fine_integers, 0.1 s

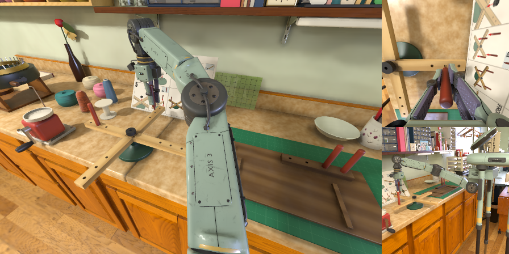R 729 404 136, 0 0 -100, 100 1 0, 13. Base. Camera 236 33 446, 74 30 -61, 38 -93 0
72865,40412,13576,22111,22287,-28,1331,0,0,0

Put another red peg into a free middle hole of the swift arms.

72866,40413,13076,22126,22282,19,612,0,-3,-1
